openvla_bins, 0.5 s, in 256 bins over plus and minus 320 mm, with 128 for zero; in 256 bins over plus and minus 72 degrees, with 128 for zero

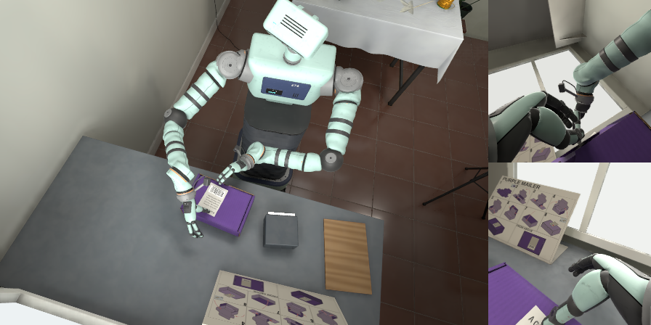R -145 217 970, 44 56 70, -21 82 -53, 80, tips 14 -8 104, 18 85 105, 4 85 105. L -90 68 1032, -72 69 6, 12 4 99, 13, tips 16 -26 104, 18 -52 105, 4 -52 105. Base. Camera 1863, 6 -44 -90

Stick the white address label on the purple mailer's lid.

128 129 128 128 128 128 205 128 129 128 128 128 128 128 128 128 129 127 129 128 128 128 41 128 128 128 128 128 128 128 128 128 128 128 128
